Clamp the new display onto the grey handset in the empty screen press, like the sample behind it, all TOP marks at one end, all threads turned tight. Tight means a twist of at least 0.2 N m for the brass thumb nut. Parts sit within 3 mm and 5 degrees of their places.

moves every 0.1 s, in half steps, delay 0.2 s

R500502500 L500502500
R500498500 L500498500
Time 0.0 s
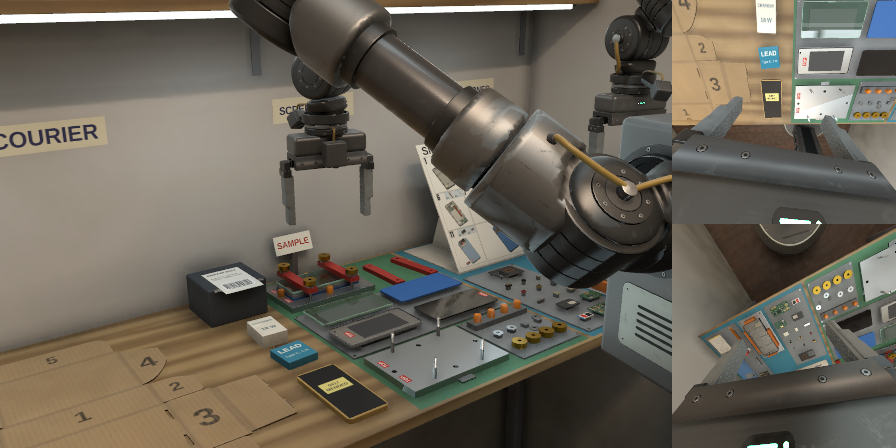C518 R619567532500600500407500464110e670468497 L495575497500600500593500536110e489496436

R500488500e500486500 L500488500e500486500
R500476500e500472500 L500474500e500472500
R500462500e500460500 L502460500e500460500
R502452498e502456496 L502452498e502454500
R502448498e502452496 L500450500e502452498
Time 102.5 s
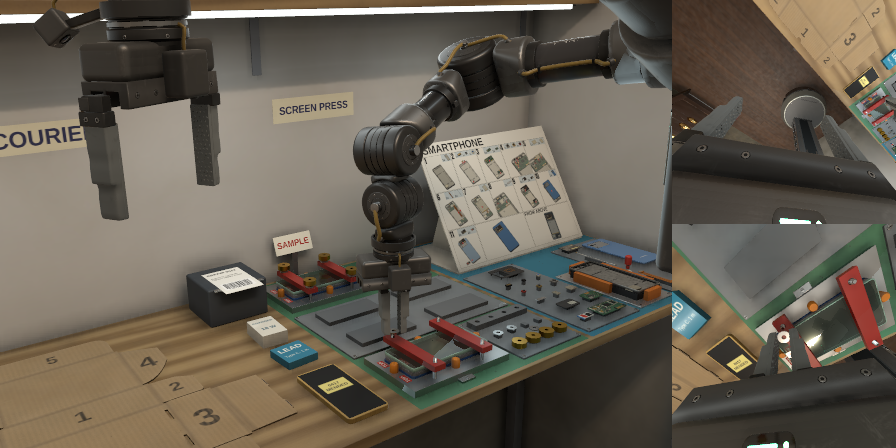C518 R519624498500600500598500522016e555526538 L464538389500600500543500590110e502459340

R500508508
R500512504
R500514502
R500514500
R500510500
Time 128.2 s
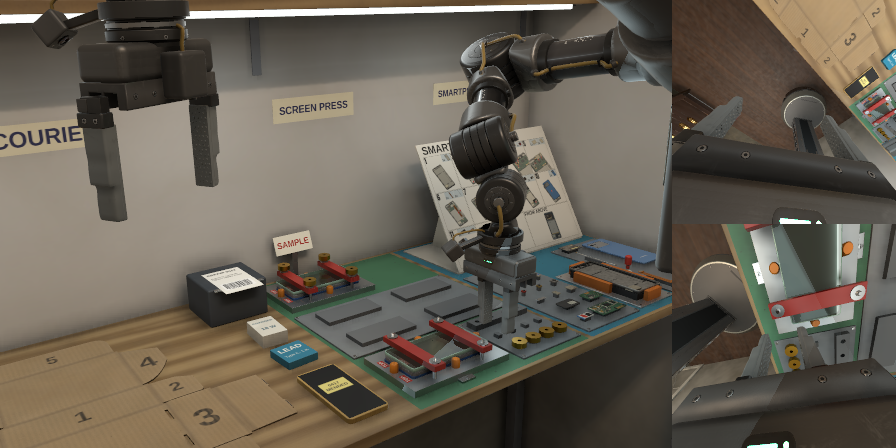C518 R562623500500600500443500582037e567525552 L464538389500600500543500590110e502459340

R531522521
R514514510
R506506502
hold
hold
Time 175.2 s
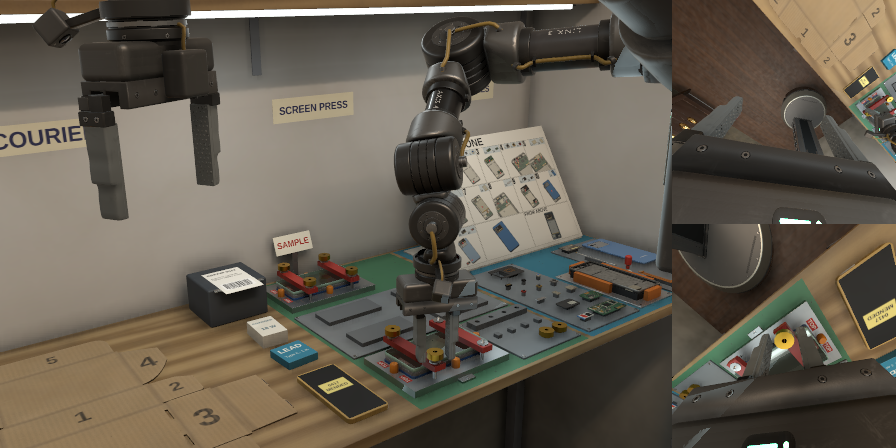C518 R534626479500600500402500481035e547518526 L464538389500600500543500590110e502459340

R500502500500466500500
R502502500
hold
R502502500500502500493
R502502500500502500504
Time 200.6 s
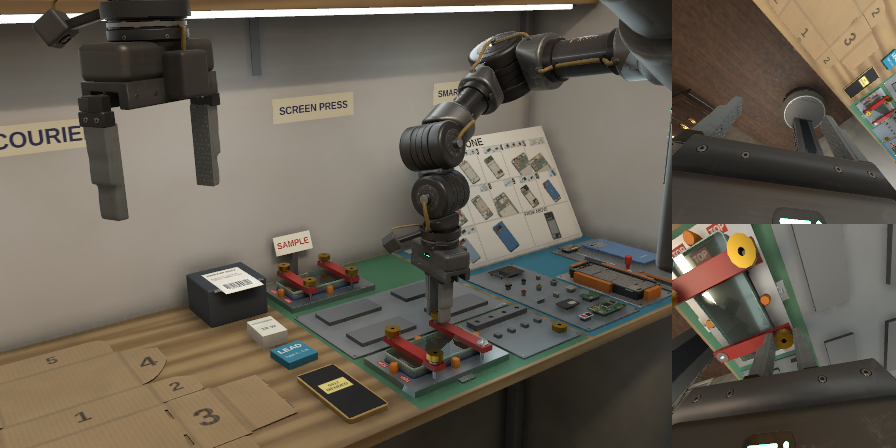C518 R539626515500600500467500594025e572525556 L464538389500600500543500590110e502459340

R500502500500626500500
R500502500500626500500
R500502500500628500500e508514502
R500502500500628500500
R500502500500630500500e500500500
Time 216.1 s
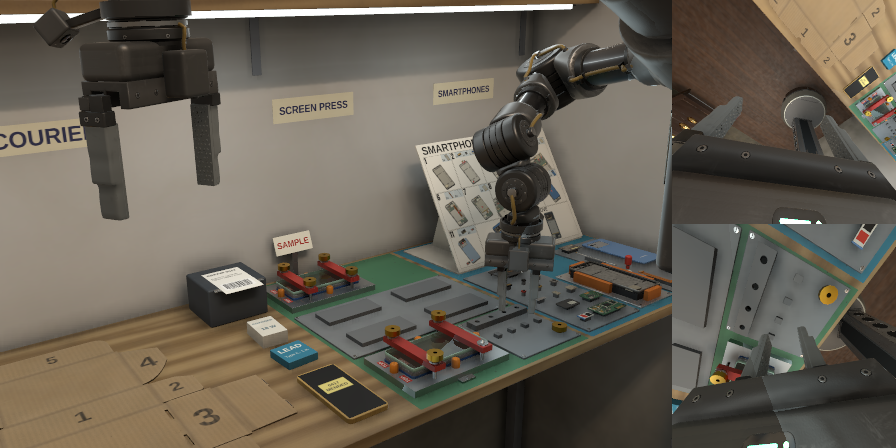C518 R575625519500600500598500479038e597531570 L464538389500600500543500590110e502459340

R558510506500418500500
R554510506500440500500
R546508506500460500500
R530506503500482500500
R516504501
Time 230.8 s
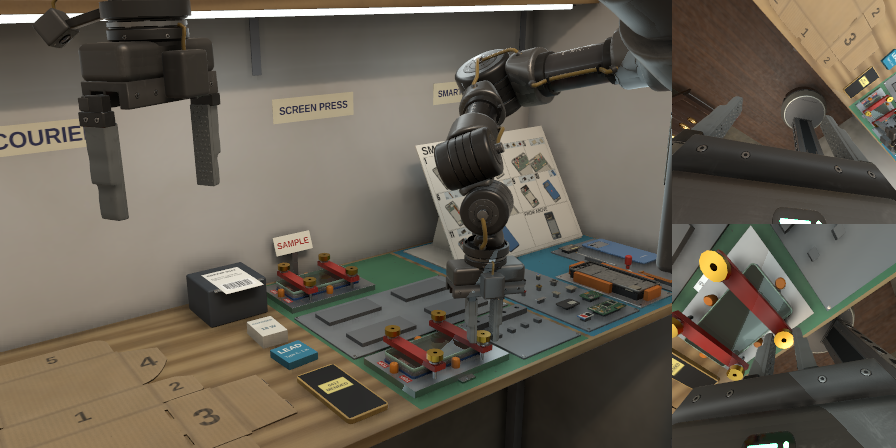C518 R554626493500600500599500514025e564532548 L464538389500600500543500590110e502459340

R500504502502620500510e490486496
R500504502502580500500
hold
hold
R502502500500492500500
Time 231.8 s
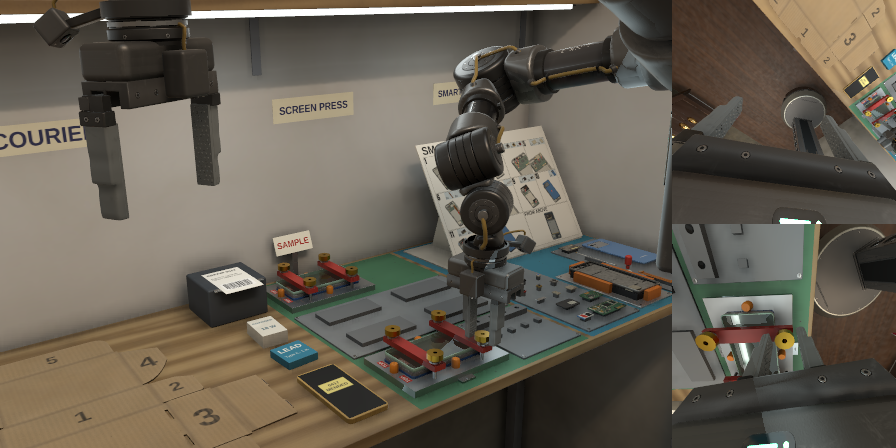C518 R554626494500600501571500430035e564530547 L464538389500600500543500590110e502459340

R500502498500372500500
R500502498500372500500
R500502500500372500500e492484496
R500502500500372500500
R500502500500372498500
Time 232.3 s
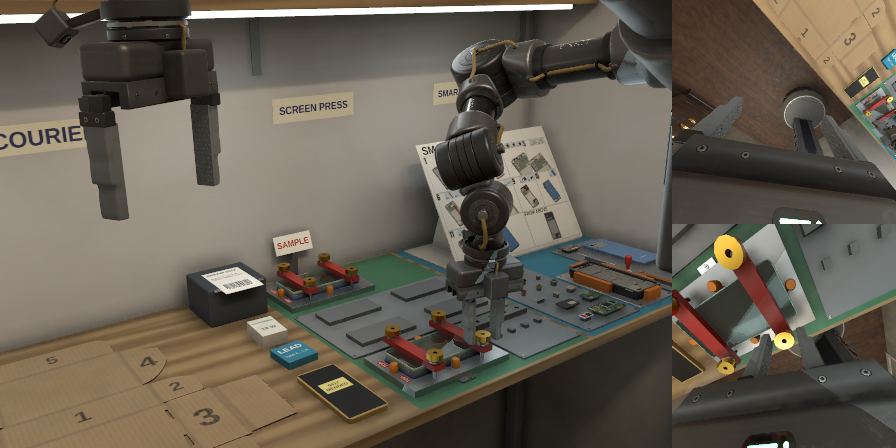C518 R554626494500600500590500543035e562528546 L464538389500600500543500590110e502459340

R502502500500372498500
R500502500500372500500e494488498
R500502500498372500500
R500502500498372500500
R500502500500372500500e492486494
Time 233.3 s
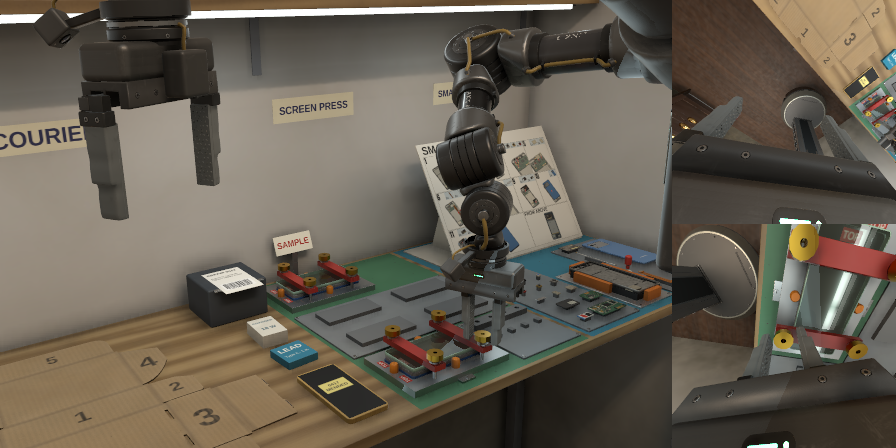C518 R554626494500600500410500543035e559522544 L464538389500600500543500590110e502459340

R500502500498372500500
R500502498498380500485
R500502500500422500500
R500502500500466500500
R500502500
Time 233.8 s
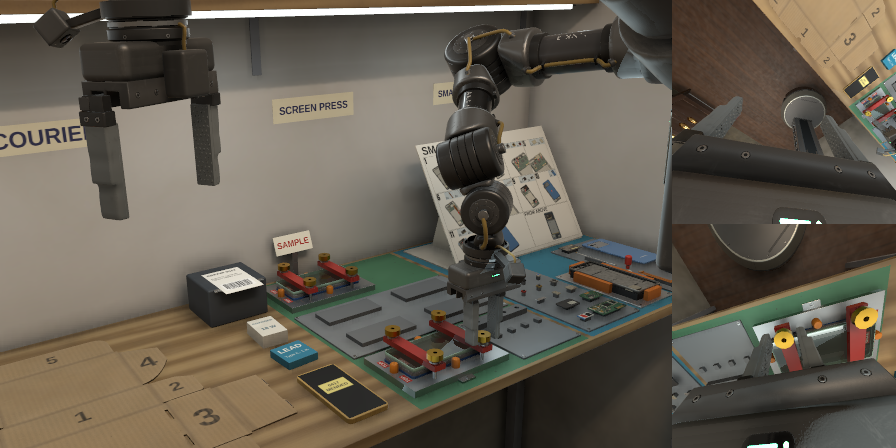C518 R554626494500600500420500440035e559522544 L464538389500600500543500590110e502459340

R500502500500500500500
hold
R500502500500500500494
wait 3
R500502500500550500500e500502498
R500502500500600500500
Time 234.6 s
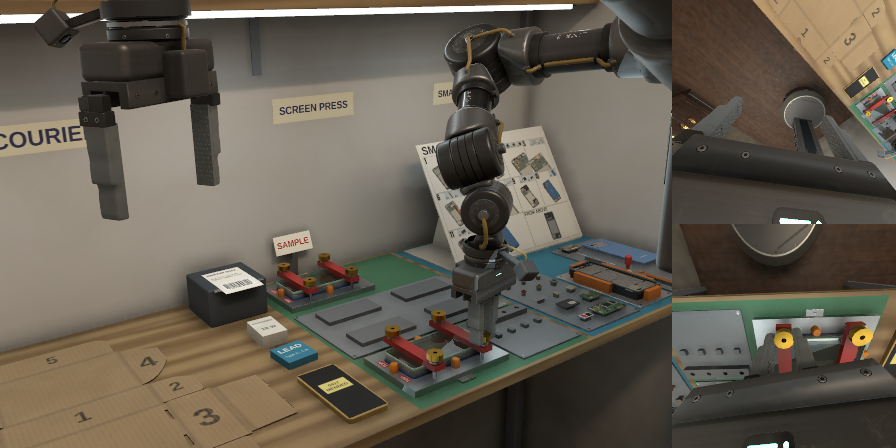C518 R554626494500600500430500428024e559521544 L464538389500600500543500590110e502459340

R500502500500626500500
R500502500500626500500e506510504
R500502500502628500500
R500502500502628500500
R500504500500630500500
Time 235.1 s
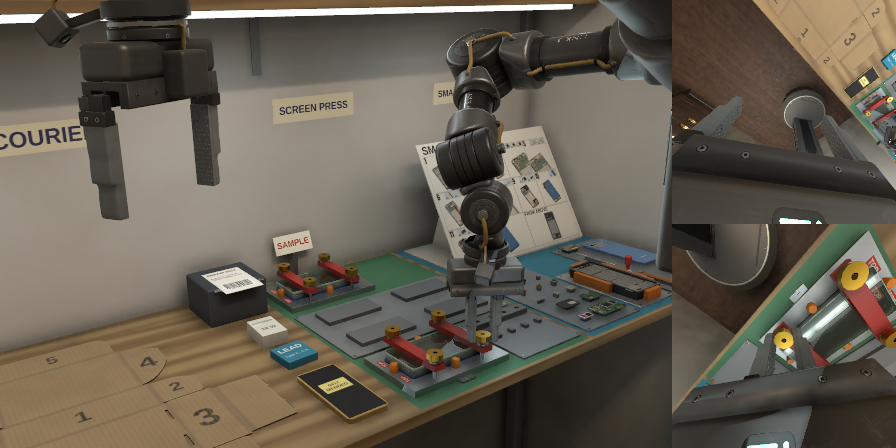C518 R554626494500600500400500508024e560523545 L464538389500600500543500590110e502459340

R500504500500630502500e508512506
R500504500500628502500
R500504500502626500500
R500504502502628500500e504512502
R500504502502628500500
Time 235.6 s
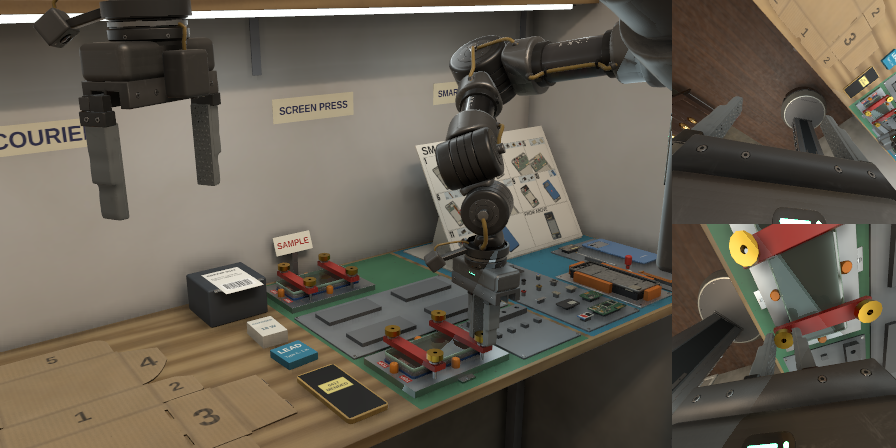C518 R554626494500600500454500589024e561526546 L464538389500600500543500590110e502459340

R500504502502628500500
R500504502502628500500e504510502
R500504502502628500500
R500504502502628500500
R500504502502628500500e504510502
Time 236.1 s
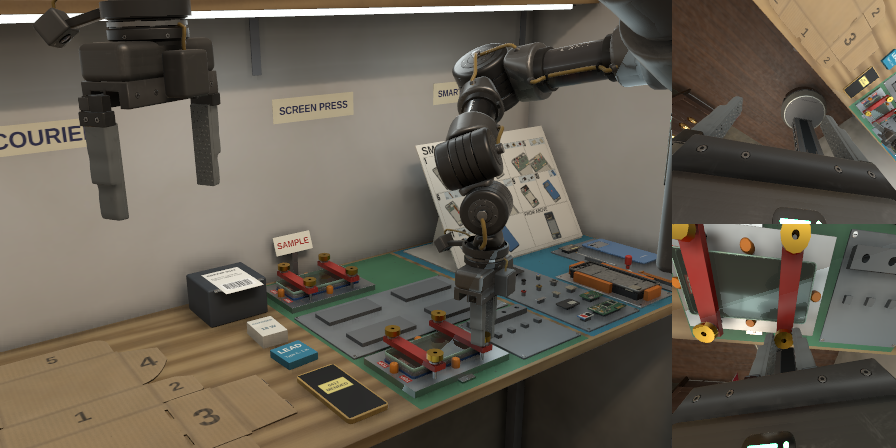C518 R554626494500600500568500573024e563529547 L464538389500600500543500590110e502459340

R500504502502628500500
R500504502502628500500
R500504502502628500500e504508502
R500504502500628502500
R500504502502620502511e492488496
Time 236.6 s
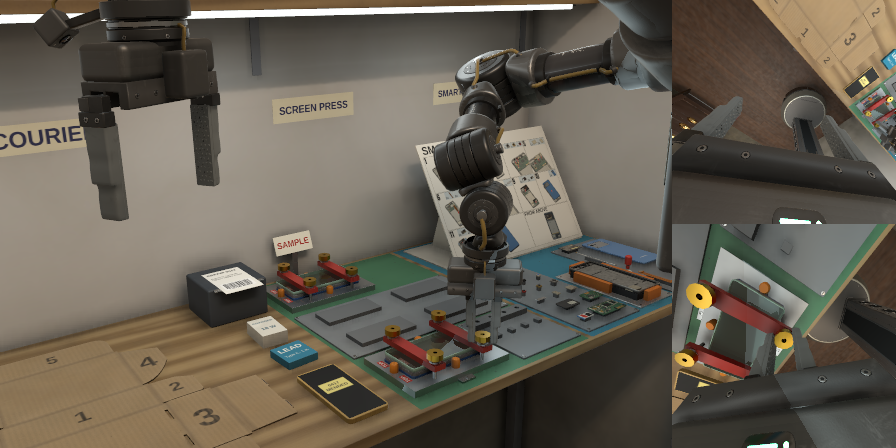C518 R554626494500600500595500470024e565532548 L464538389500600500543500590110e502459340

R500504502502578500500
R500504502500532500500
R500502500500506500500
R500502500500492500500
R502502500500450500500e492488494
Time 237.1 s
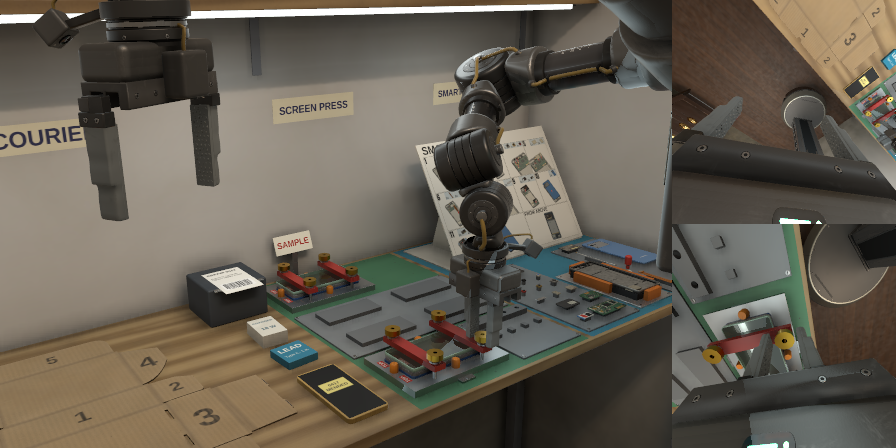C518 R554626494500600500555500417035e564531548 L464538389500600500543500590110e502459340

R502502500500404500500
R500500498500378500500
R500502498500374500500
R500502500500374500500e494488498
R500502500500372500500
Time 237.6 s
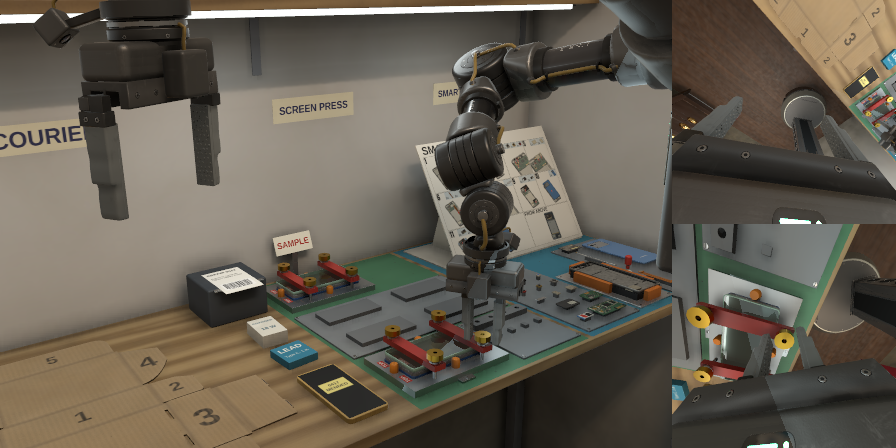C518 R554626494500600500595500468035e563529547 L464538389500600500543500590110e502459340

R500502500500370498500
R502504500500372498500e492486496
R500502500498372500500
R500502500498372500500
R500502500500372500500
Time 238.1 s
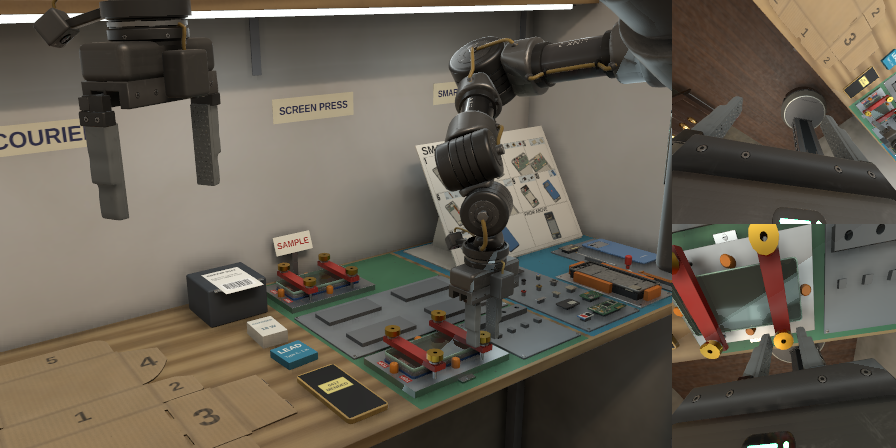C518 R554626494500600500570500571035e561527546 L464538389500600500543500590110e502459340

R500502500500372500500e490486492
R500502500500372500500
R500502500500372500500
R500502500500372500500e492486494
R500502500500372500500
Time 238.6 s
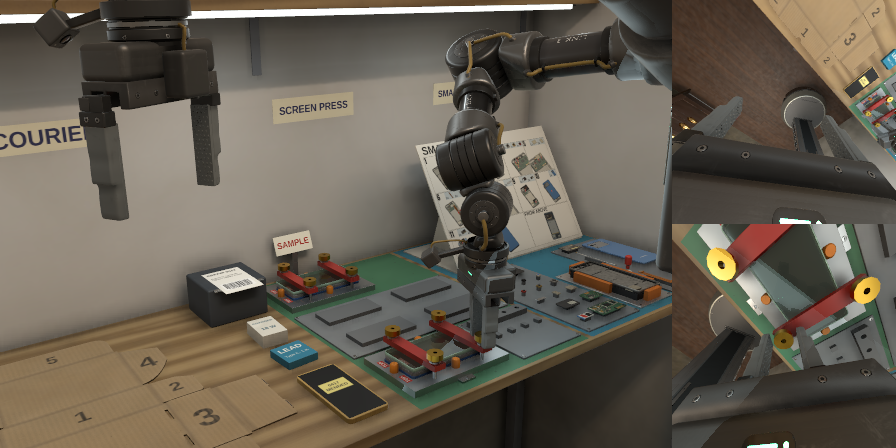C518 R554626494500600500467500594035e560524544 L464538389500600500543500590110e502459340

R500502500498372498500e504504502
R500502500500374498500
R502502502500372500500
R500502500498372500500
R500502500498372498500
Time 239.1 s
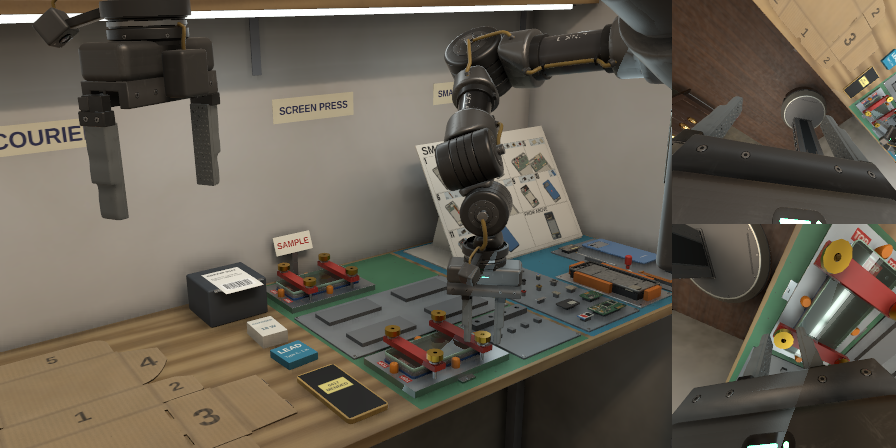C518 R554626494500600501401500511035e559523544 L464538389500600500543500590110e502459340

R500502500500378500485
R500502500500420500500
hold
R500502500500494500500
hold
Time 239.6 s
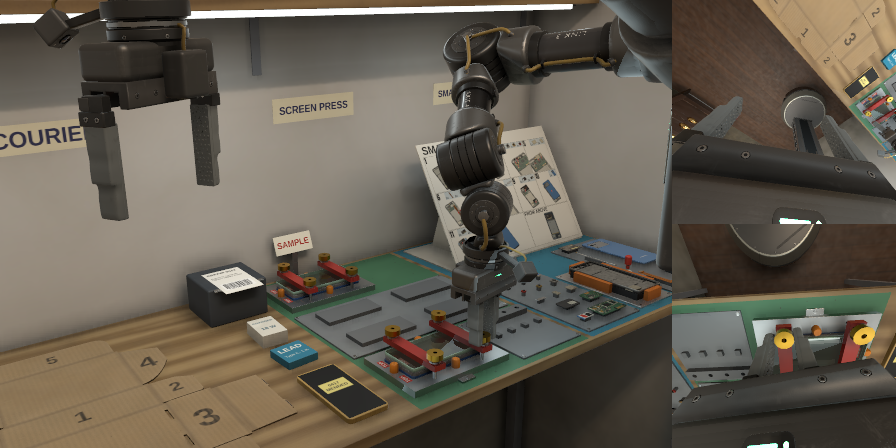C518 R554626494500600500429500430027e558521543 L464538389500600500543500590110e502459340

hold
R500502500500500500494
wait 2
R500502500500548500500
R500502500500596500500e504508502
R502502500500620500500
R500502500500620500500
R500502500500622500500e506510504
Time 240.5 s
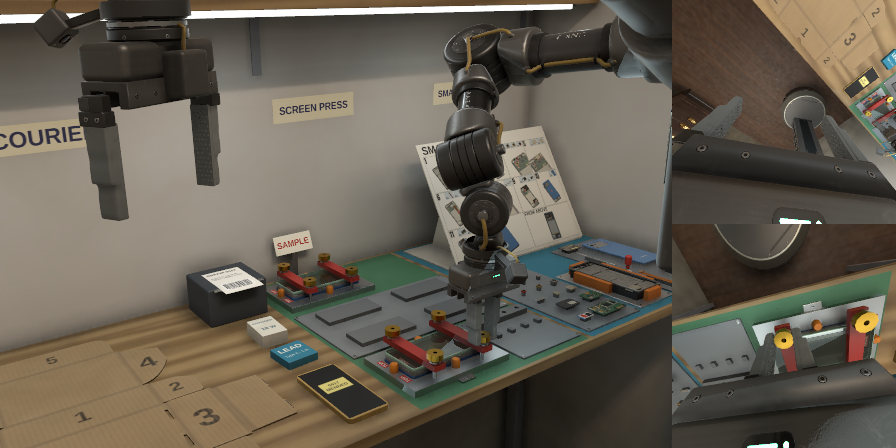C518 R554626494500600500417500444024e559522544 L464538389500600500543500590110e502459340

R500502500502622500500
R500502500502622500500
R500502500502622500500
R500502500500620502500e508510506
R500504500500622502500
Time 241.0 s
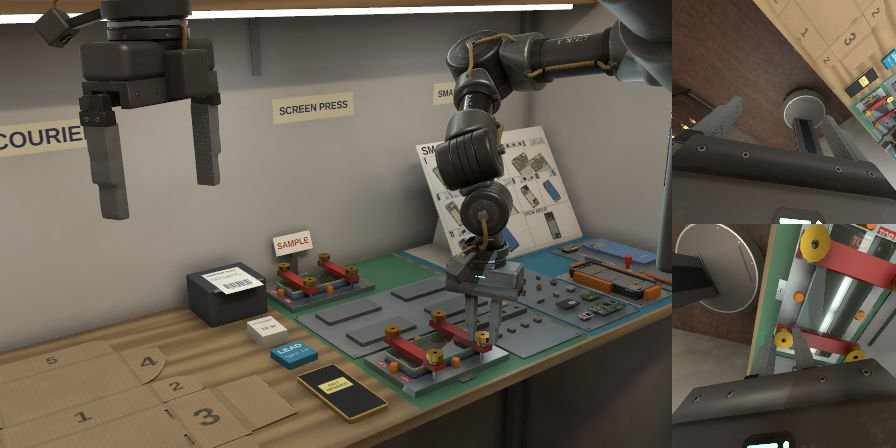C518 R554626494500600500416500554024e560525545 L464538389500600500543500590110e502459340

R500504500502622502500
R498504500502622500500e504512504
R498504502500622500500
R498504502500622500500e506510502
R498504502502622500500
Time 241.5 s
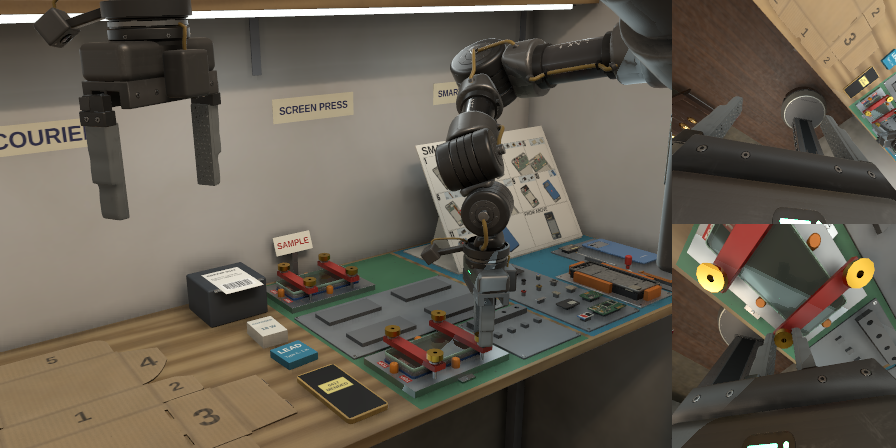C518 R554626494500600500506500600024e562528546 L464538389500600500543500590110e502459340

R500504502502622500500
R500504502502622500500e502508500
R500504502502622500500
R500504502502622500500
R500504502502622500500
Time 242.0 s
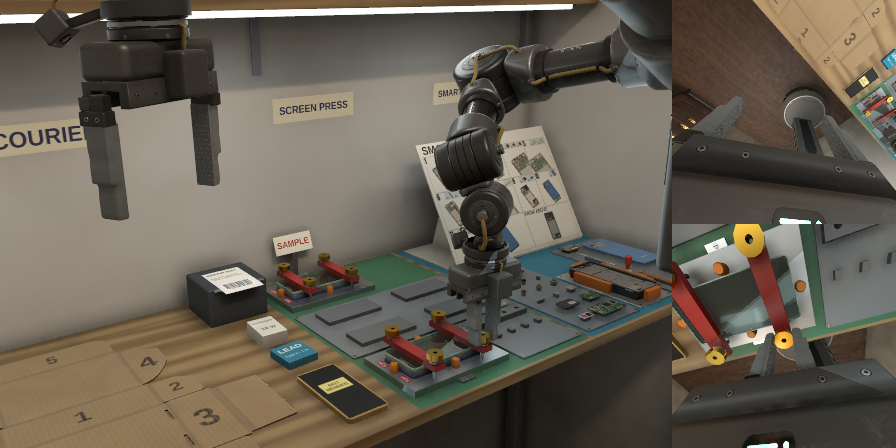C518 R554626493500600500590500543024e564530547 L464538389500600500543500590110e502459340

R500504502502620500500e502506502
R500504502500620500500
R500504502502622500500e502504502
R500504502502622500500e494490498
R502504502502622500500
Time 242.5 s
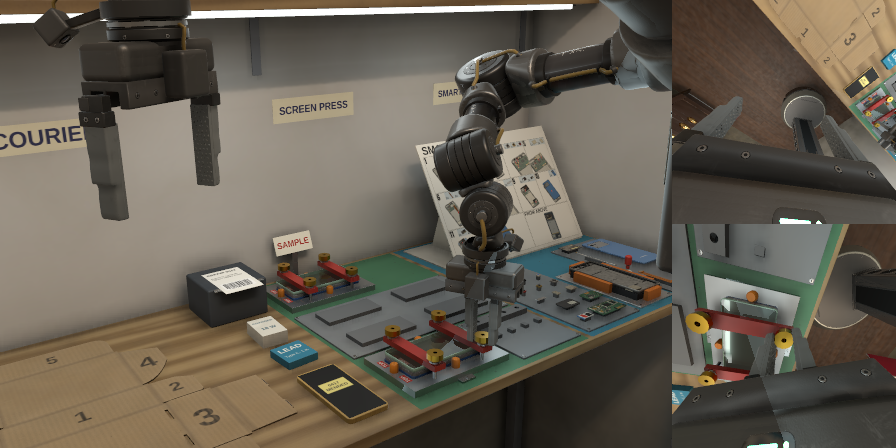C518 R554626493500600500581500442024e565533548 L464538389500600500543500590110e502459340

R502504502502614500500e498498500
R502504502500574500500
R502504502500530500500
hold
hold
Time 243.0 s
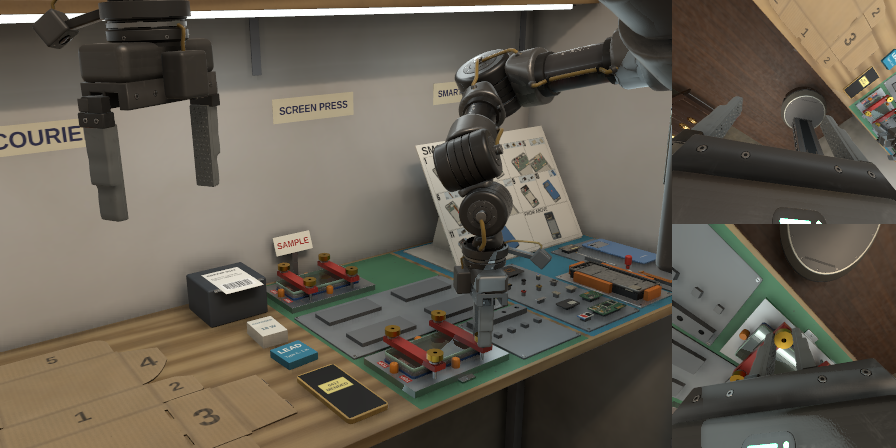C518 R554626494500600500501500400024e565532548 L464538389500600500543500590110e502459340

R502504500500500500511
hold
hold
hold
R500502500500490500500
R500502500500452500500
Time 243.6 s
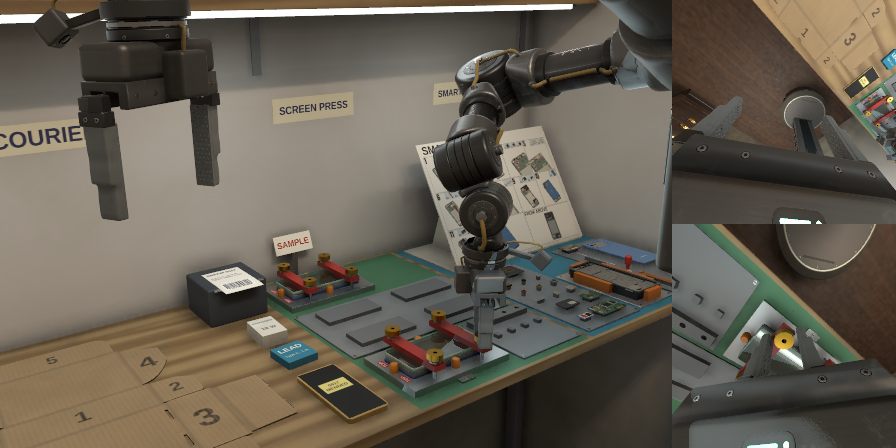C518 R554626494500600500497500400035e565532548 L464538389500600500543500590110e502459340

R500502500500410500500
R500502500500388500500e492486498
R500502500500382500500
R500502500500380500500
R500500500500382500500e494488498
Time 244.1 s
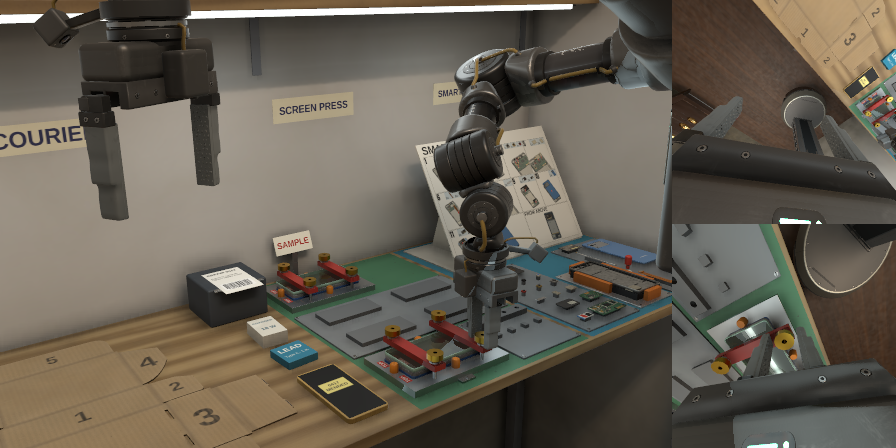C518 R554626494500600500547500412035e564531547 L464538389500600500543500590110e502459340

R500502500500382500500
R500502500500382500500
R500502500498380500500e494484496
R500502500500382500500
R500502500500380500500
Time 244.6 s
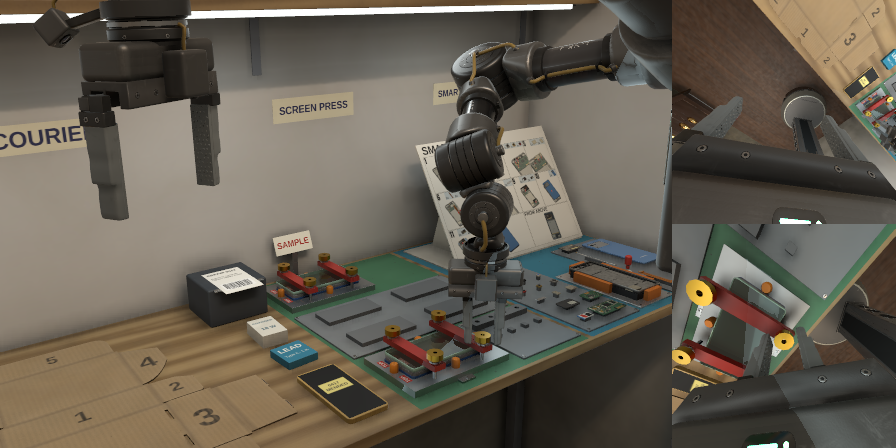C518 R554626494500600500599500486035e562529546 L464538389500600500543500590110e502459340

R502502500500380498500
R500502500500380498500
R500502500500380500500e492486496
R500502500498380500500
R500502500500382500500
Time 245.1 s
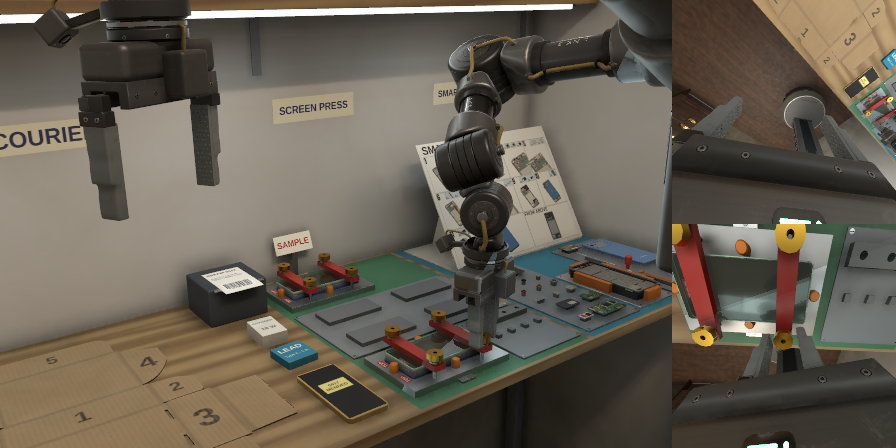C518 R554626494500600500554499584035e561526545 L464538389500600500543500590110e502459340

R500502500500382500500e492488492
R500502500500380500500
R500502500498382500500
R502502500498380498500e506508504
R502502502500380498500
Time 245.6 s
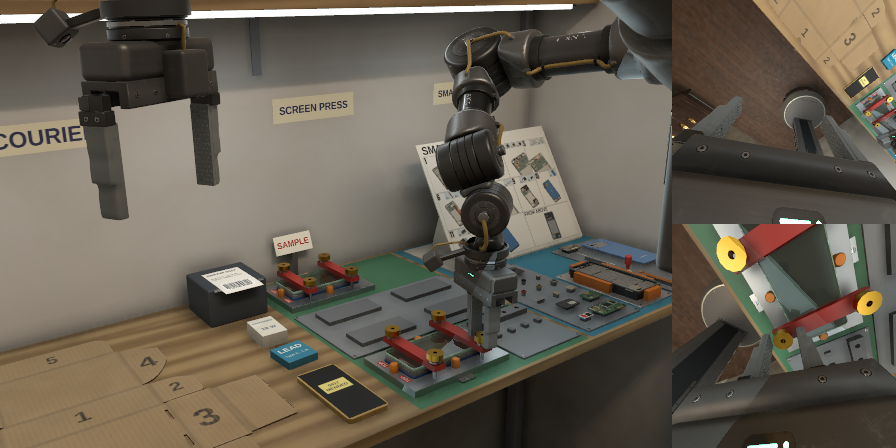C518 R554626494500600501454499589035e559522544 L464538389500600500543500590110e502459340

R500502502500382500500
R500502500500382500500
R500502498500382500500
R500502498500382500500
R500502500498388500482e494484494
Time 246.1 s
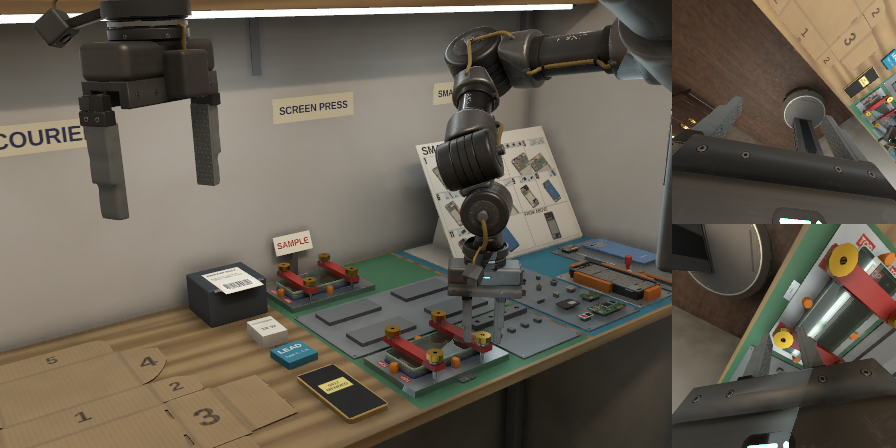C518 R554626494500600500400500505035e559522544 L464538389500600500543500590110e502459340

R500502500498426498500
R500502502500470500500
hold
hold
hold
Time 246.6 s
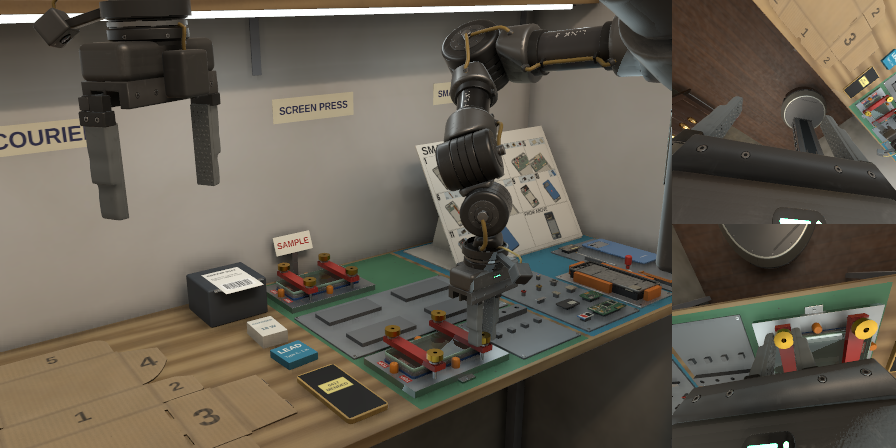C518 R554626494500600500423500436024e558520542 L464538389500600500543500590110e502459340

R502502500500500500490
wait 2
R502502500500546500500
R502502500500592500500
R500502500500616500500
R500502500500618500500
R500504500500618500500
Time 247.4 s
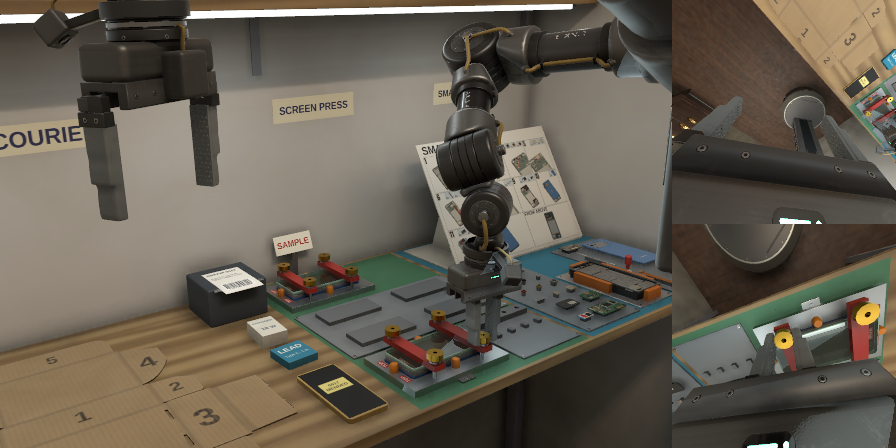C518 R554626494500600500407500462023e558521543 L464538389500600500543500590110e502459340

R500504500500618500500e504508502
R500504500500620500500
R500504500500618500500
R500504500500618500500
R500504500502616500500
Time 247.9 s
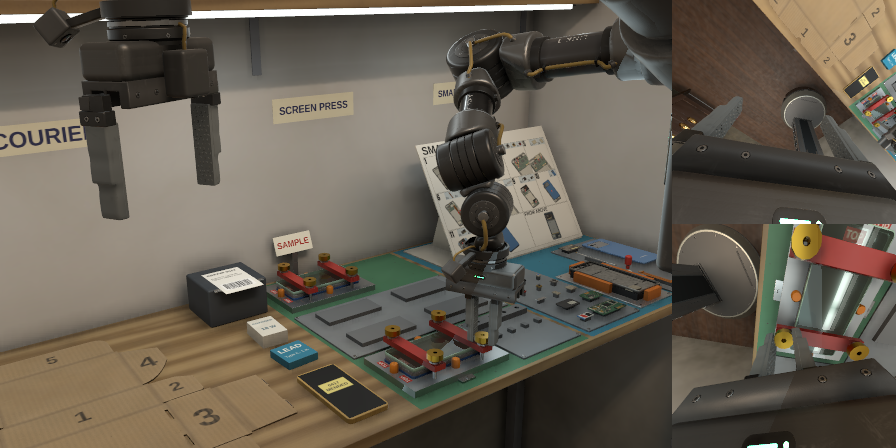C518 R554626494500600500414500551023e560524545 L464538389500600500543500590110e502459340

R500504500502608500500
R498504500500600500500e504508502
R498504502500596500500
R498504502502594500500
R498504502502594500500
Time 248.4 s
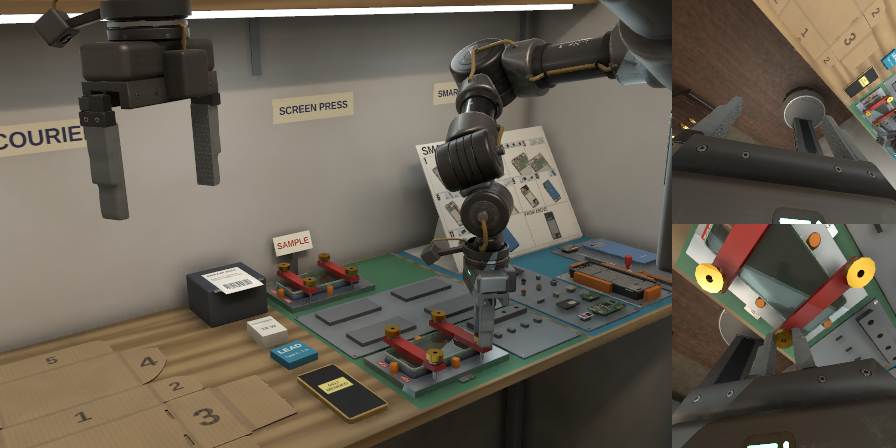C518 R554626494500600500504500600023e562527546 L464538389500600500543500590110e502459340

R498504502500594500500e504506502
R500504502502592500500
R500504502502588500500
R500504502502570500500
R500504502500548500500
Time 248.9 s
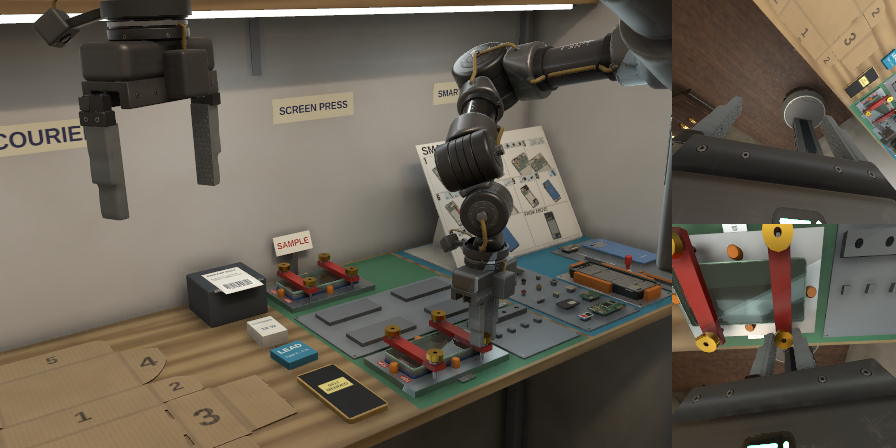C518 R554626493500600500576500565023e563529547 L464538389500600500543500590110e502459340

R500504502500536500500
R500504502500532500500
R500502500500496500500
hold
hold
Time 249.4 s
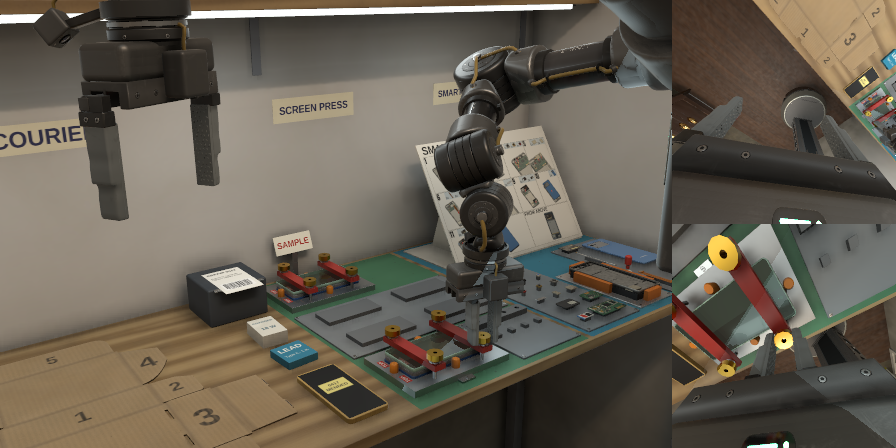C518 R554626493500600500596500527023e564531547 L464538389500600500543500590110e502459340

hold
hold
R500502500500542500500
R500502500500580500500
R500502500500568500500
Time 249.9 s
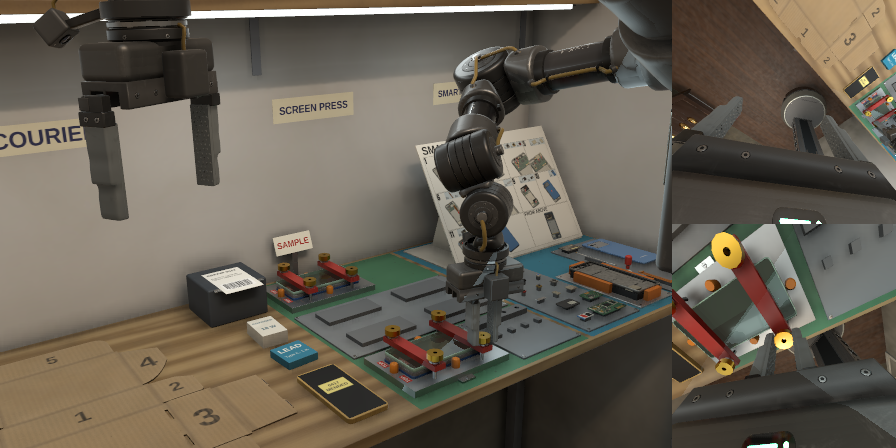C518 R554626493500600500594500533023e564531547 L464538389500600500543500590110e502459340

R500502500500530500500
hold
hold
R500502500500502500514
hold
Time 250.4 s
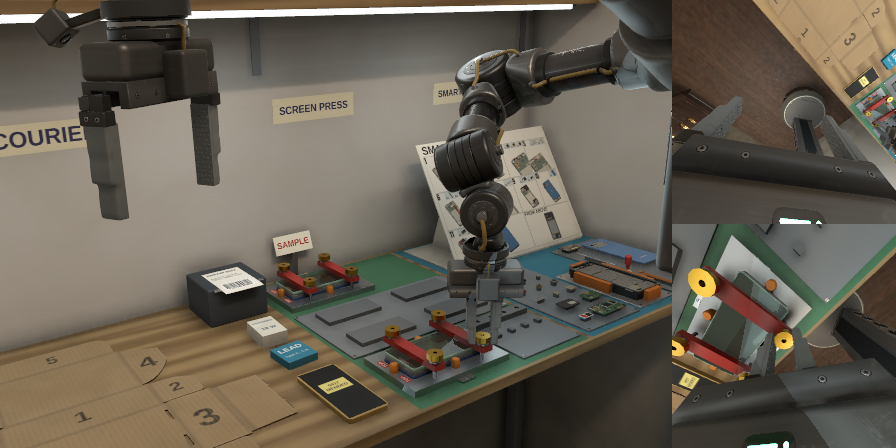C518 R554626494500600500600500496024e565532548 L464538389500600500543500590110e502459340

hold
hold
R502502500500494500500
R502500500500458500500e494490496
R500498502500418500500
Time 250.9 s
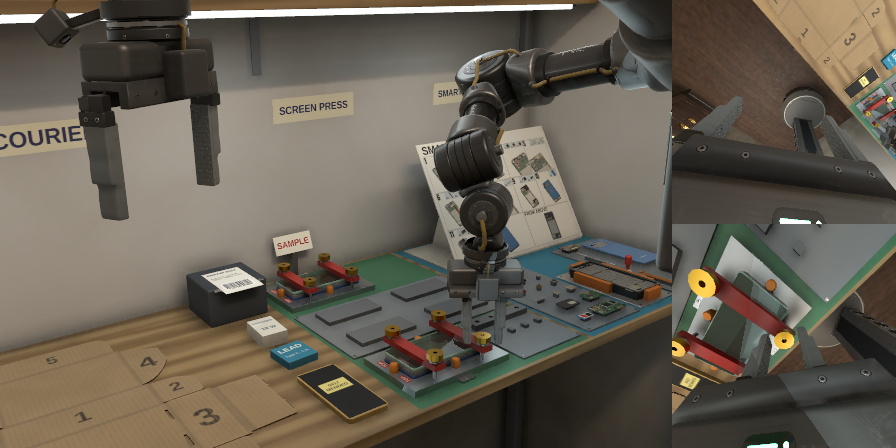C518 R554626493500600500600500495038e565532548 L464538389500600500543500590110e502459340

R500488500500396500500
R498480500500392500500
R482478503500390500500e488464496
R462480509500390500500
R440488512500390500500
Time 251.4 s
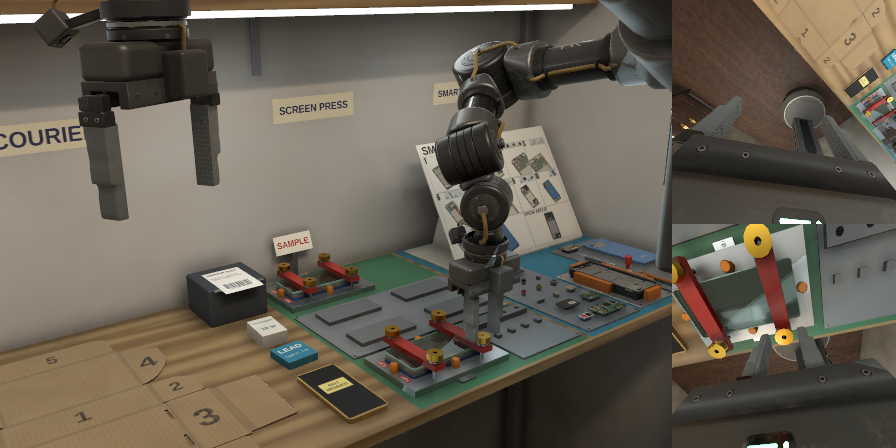C518 R554623494500600500577500564038e563529547 L464538389500600500543500590110e502459340

R427498513500390500500
R417502515500390500500e479476479
R413502517500390500500e477472477
R413502515498390500500e473474469
R419502513498390500500e473474467
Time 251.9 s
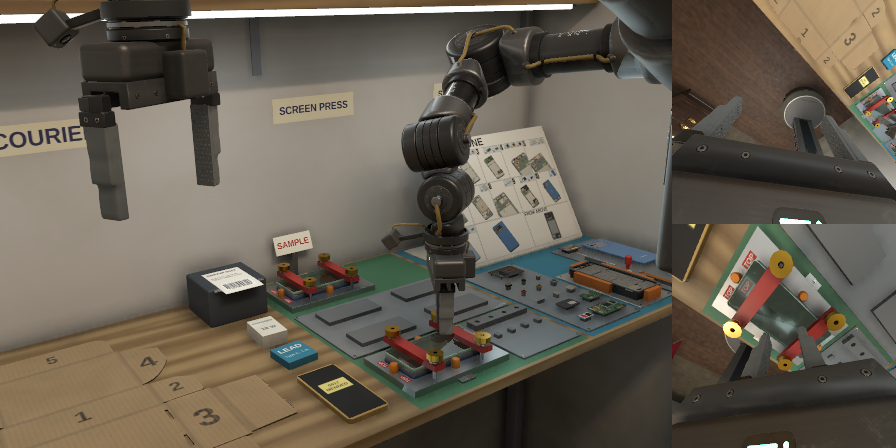C518 R537621497500600500491500600038e559521544 L464538389500600500543500590110e502459340

R431508514500390502500
R448516510500392502500
R468522507500390500500e487508480
R488526504500390500500e494516490
R500522500500390500500e500520498
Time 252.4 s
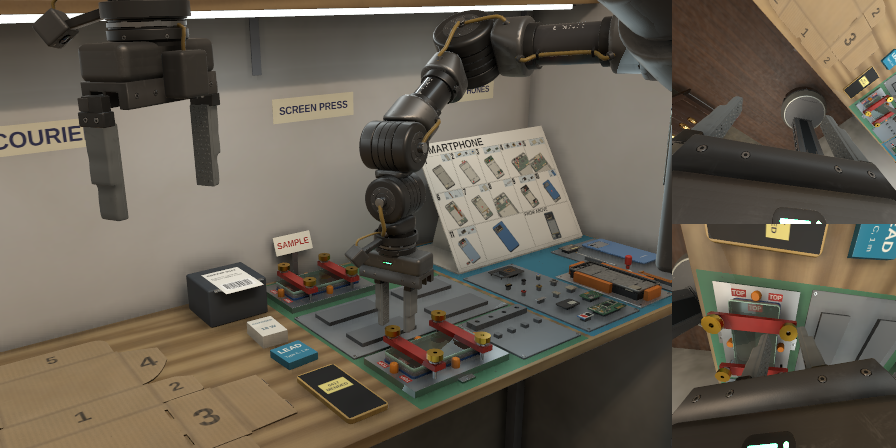C518 R519623500500600500413500550038e553516536 L464538389500600500543500590110e502459340

R502512500500396502479
R502506500500432500500
R500502500500472500500
hold
hold
